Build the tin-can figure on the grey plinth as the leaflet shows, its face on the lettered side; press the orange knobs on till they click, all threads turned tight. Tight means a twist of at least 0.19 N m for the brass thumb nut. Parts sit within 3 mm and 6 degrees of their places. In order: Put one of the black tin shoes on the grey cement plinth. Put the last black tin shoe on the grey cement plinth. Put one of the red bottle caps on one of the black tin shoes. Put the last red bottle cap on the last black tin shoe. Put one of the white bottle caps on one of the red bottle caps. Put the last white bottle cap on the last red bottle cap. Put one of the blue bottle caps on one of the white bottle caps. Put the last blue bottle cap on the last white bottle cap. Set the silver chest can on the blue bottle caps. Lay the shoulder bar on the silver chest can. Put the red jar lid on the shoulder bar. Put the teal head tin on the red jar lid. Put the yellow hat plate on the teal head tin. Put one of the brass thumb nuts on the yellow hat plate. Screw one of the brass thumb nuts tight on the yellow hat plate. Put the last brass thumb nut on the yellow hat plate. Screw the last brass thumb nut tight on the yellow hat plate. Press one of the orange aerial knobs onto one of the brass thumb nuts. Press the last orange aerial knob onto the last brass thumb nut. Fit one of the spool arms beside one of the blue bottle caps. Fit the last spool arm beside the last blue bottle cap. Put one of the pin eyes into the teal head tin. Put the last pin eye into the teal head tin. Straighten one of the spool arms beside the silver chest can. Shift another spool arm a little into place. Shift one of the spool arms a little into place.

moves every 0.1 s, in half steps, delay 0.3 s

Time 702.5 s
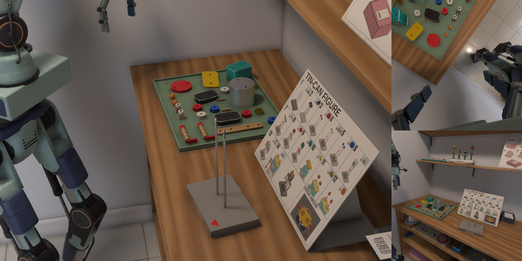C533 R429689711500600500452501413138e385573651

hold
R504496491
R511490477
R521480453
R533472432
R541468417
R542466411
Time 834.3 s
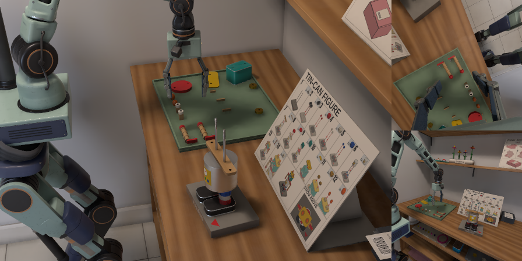C533 R485714636500600500400501498090e415592638

R492532603502510499500
R493532600502510499500
R492532598502510499500
R493534600502508499500
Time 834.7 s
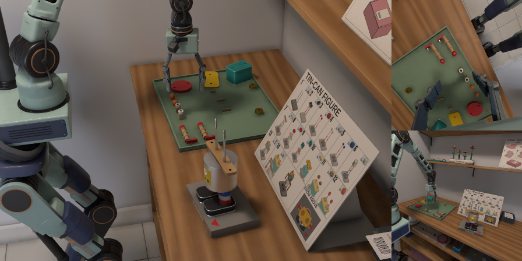C533 R483722661500600500400500506090e416595647

R491534601502508499500
R490534599500508500500
R489534598500508500500
R488534591
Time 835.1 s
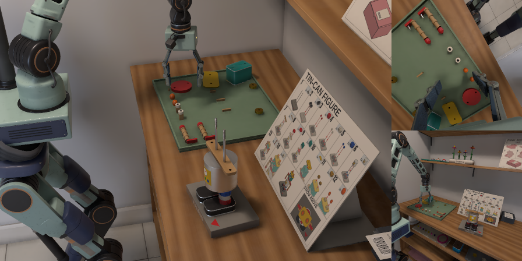C533 R481729682501600500401501513090e418601659

R488532582502502499500
R491524561
R493514539
R497506520
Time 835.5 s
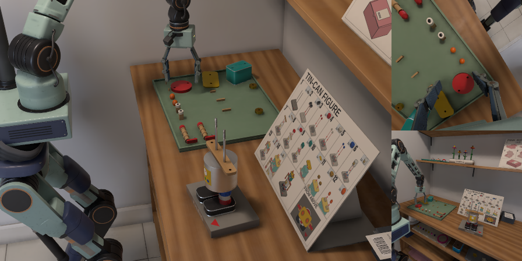C533 R479737703500600500402500518090e419609671

hold
hold
hold
hold
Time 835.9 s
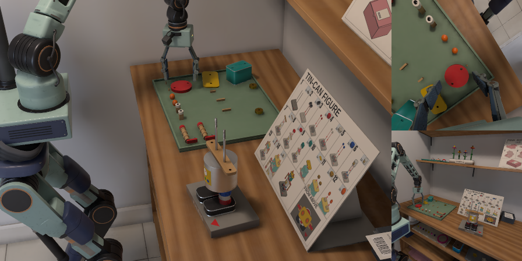C533 R477739711500600500402500518090e419613677

R501518497
R501536497
R502538499501502502500
R500528500
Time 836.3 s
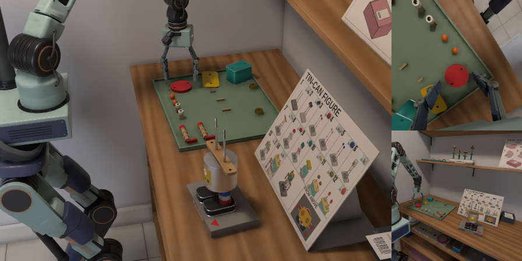C533 R478739711501600501402501518090e419613676

R500514500502500499500
hold
hold
R499500498500500500460
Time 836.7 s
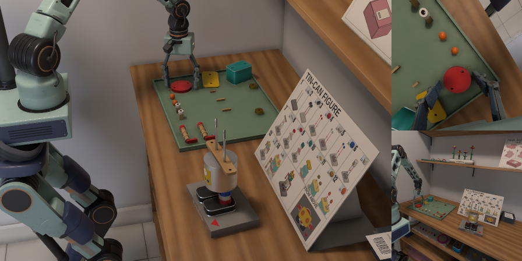C533 R478747710500600501402500519090e422617678

R499500498500500500460
R500500500500500500460
R500500500500500500460
R500500500500500500490
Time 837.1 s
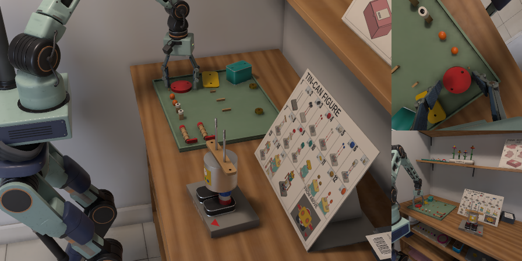C533 R478747710500600501402500519086e422617678

R500500500500500500490
R500500500500500500490
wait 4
R500482500
R501460497
R503436487500498500500
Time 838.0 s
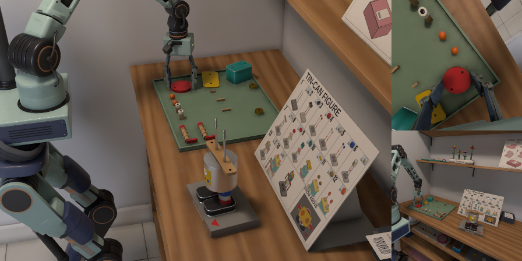C533 R478747710500600501402500519074e422617678

R504422473500496500500
R509414455498490501500
R513418437498486501500
R514426426498482501500
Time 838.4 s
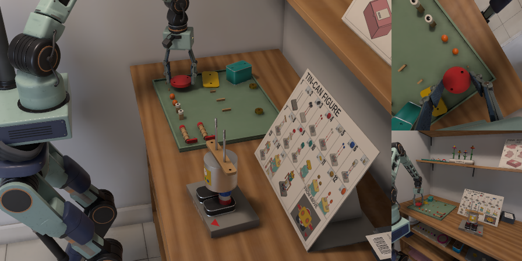C533 R478741710500600502402500518074e419612675

R515432419498478501500
R517440415498476501500
R517444410498476501500
R518448408498474501500
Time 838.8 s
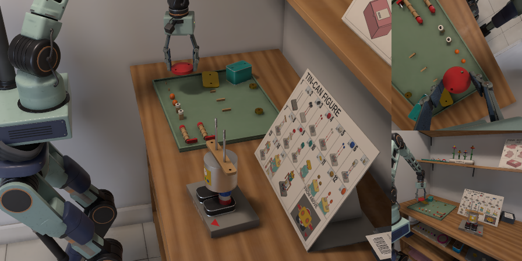C533 R480721697501600502400501508074e415602663

R516452409498476501500
R517456406498476501500
R518456403500474500500
R517460401500474500500
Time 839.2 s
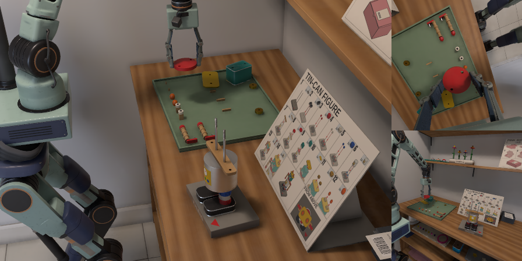C533 R484709677501600501401501489074e412595650

R519462401498476501500
R520464402498476501500
R520464402498476501500
R519468401498476501500
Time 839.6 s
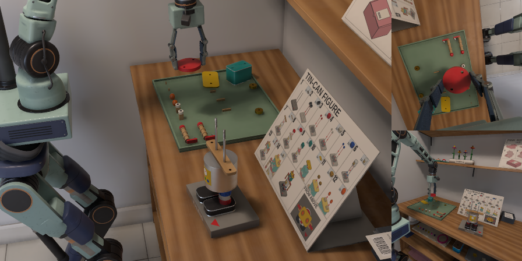C533 R487699656501600502404501471074e410591640

R518470399497474499500
R519472401499476498500
R520470398500476500500
R520472398500474500500
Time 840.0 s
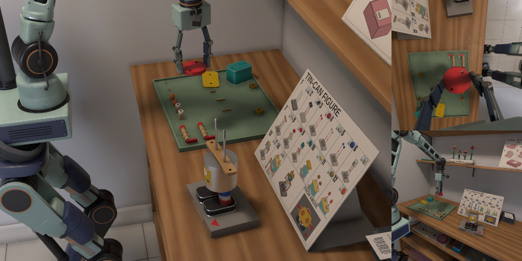C533 R491692635500600501411501453074e410590633

R519478401498474501500
R518478399497476499500
R519478396499476498500
R520478393500474500500
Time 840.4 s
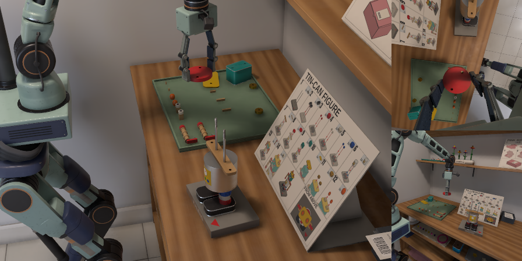C533 R495685613501600502422501438074e413590628

R520482398498476501500
R521484395497476499500
R520486398499476498500
R521488395499478498500
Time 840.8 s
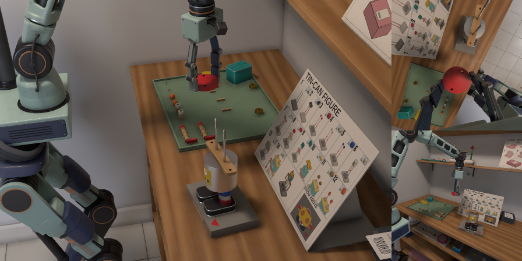C533 R499680591501600501435501424074e420593622

R520494393499482498500e549538455
R518500403500488500500e546540454
R516506413497492499500e538538451
R513514437497496499500
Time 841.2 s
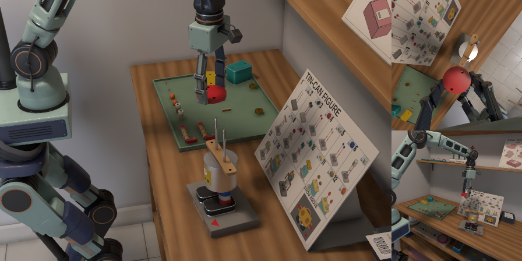C533 R503677568501600501449501414074e429599613

R507518465
R502512486
R500504496
hold
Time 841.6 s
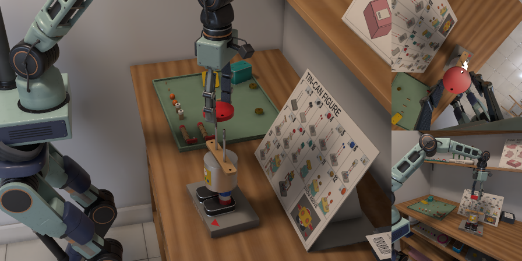C533 R507678550500600501456501410074e438607603

hold
hold
R501504502
R501506502501498502500
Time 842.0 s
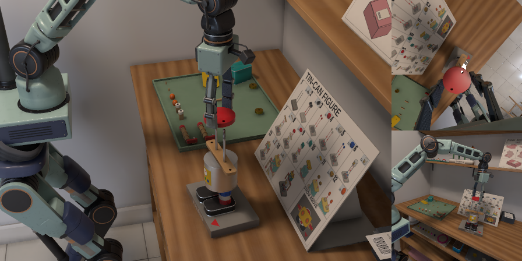C533 R507680548501600500456500410074e438608602

R501508502
R500508500
R500508500
R501508502
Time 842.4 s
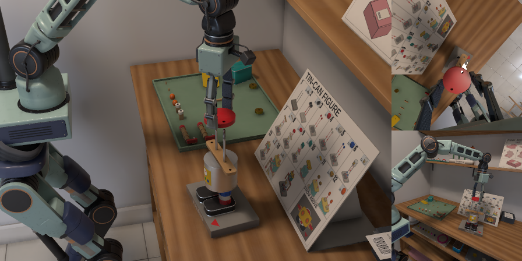C533 R507681548500600500456500410074e439608602

R501508502
R500508500
R500508500
R502510499
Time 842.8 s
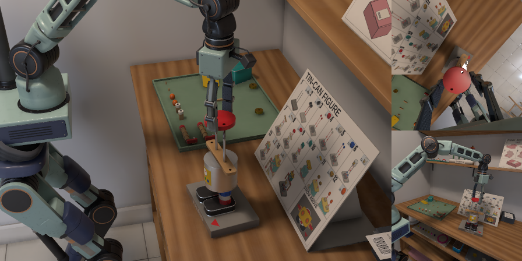C533 R507682548500600500456500410074e439609602

R500510500
R500508500
R500504500
R500502500
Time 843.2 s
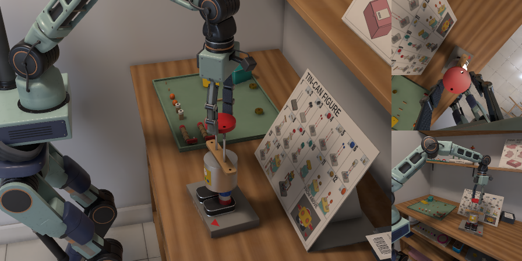C533 R508684548500600500456500410074e439609602

hold
hold
R500514500
R500530500
R500552500
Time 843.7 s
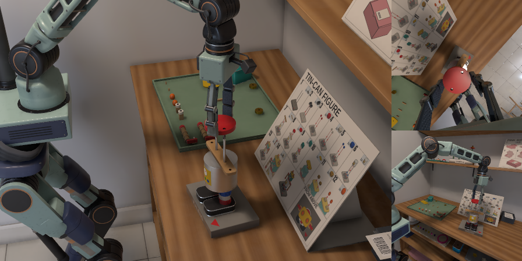C533 R507685548500600500456500410074e439609602

R500566500498500501500
R501568502
R501558502
R500546500
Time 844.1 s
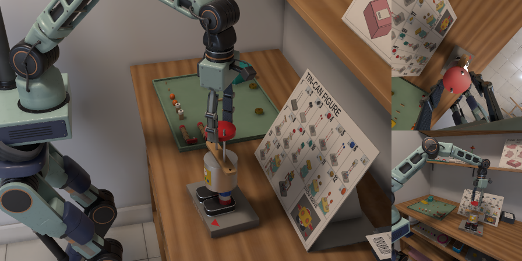C533 R507692548500600501456500410074e440610602

R498532501502500499513
R500516500
hold
hold
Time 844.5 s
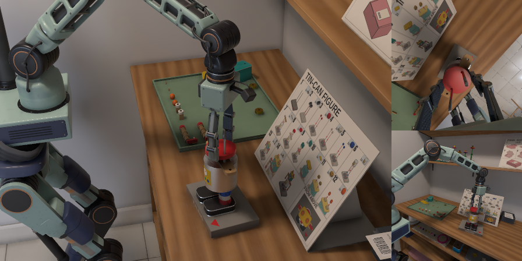C533 R508704548500600500456500410074e443612602

hold
hold
R500484500
R500470504498500501500
R490462521495502503500
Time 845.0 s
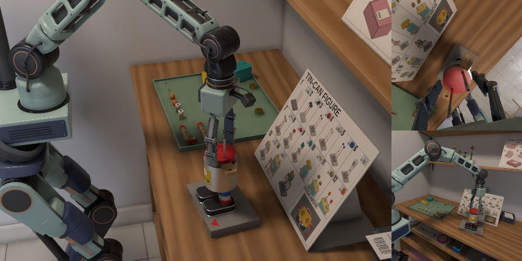C533 R508706548500600500456500410088e443613602

R479462542490504507497
R466468566488502508500
R460474585487500509495
R464484597484496508500
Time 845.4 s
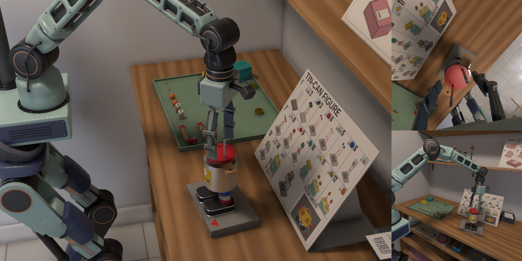C533 R507701550499600499456498410088e441610604

R471492602484490508500
R478498603486488507500
R486502604485488505496
R491508606487486505500
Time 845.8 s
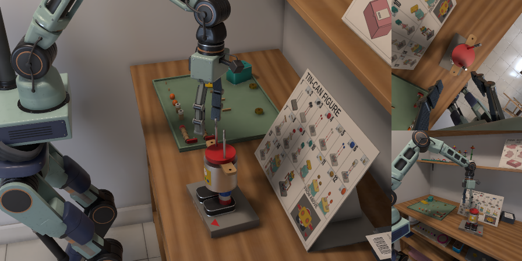C533 R499696567494599488456487411082e432601618

R496512607488484504500
R501514603490484503500
R503516604491484500495e490502547
R507518606493484499500
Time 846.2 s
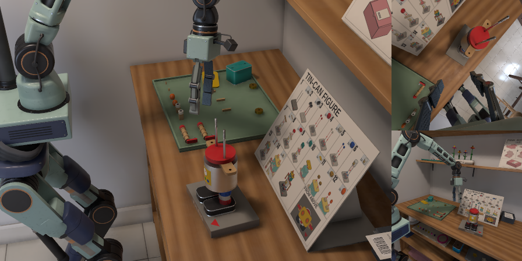C533 R496696587492597478464476410078e424596630

R511518605495482498500
R513520601495480498500
R516522602496480497496
R520524605500478496500
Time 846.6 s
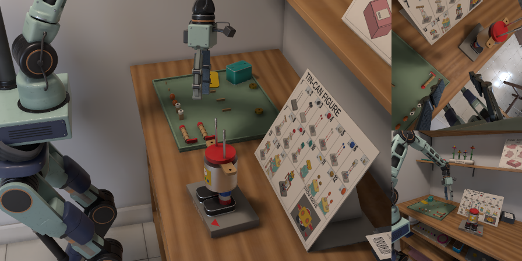C533 R496699610495595469475469408073e421596640

R520524605503476496500
R521524599504476495500
R523526603506474495500
R525526602506474495500
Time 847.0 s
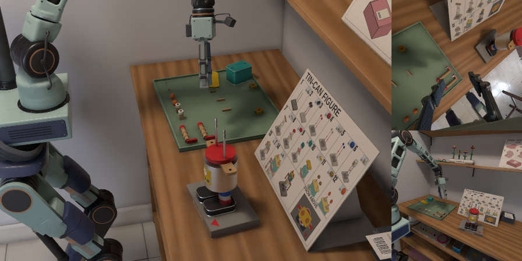C533 R500704635502594465490466407069e422599648

R527524601509472495500
R528526603512470496500
R529528602513470495500
R530528599515470495500
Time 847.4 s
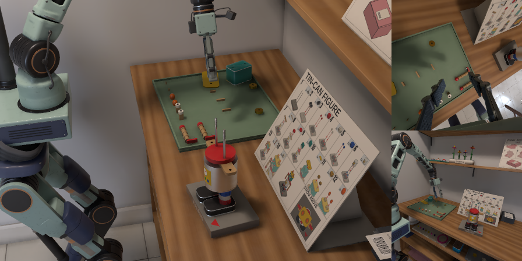C533 R505710657512594469507468405069e423602655

R531526601516470496500
R530526599517470498500
R532528598520472499500
R534528597521474501500
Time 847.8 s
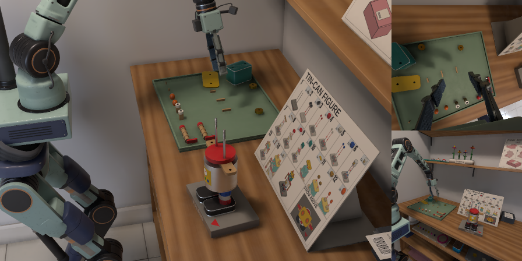C533 R511715679520596481527476407069e427607660

R536528596520478503500
R533526591518484504500
R531524583516488505500
R524516560513492503500
